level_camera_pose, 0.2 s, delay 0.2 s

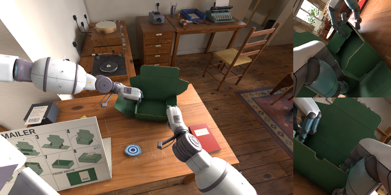R 125 612 405, -1 83 56, -2 -56 83, 29, tips 22 23 153, 22 89 154, 9 56 90. L -52 611 518, 24 89 38, -97 20 14, 0, tips 22 -47 152, 26 -63 155, 9 -56 78. Base. Head 29 48. Camera 1439, 0 75 66, 100 0 0
R531653351499583556498444583029t500500500i500500500m500500500 L487653379524589538403520514000t500500500i500500500m500500500 B500500500 E500500

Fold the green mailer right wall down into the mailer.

R531651352499591541498459591008t500509499i501493499m500498498 L487654379524590537403520514000t512474490i504527488 E499499
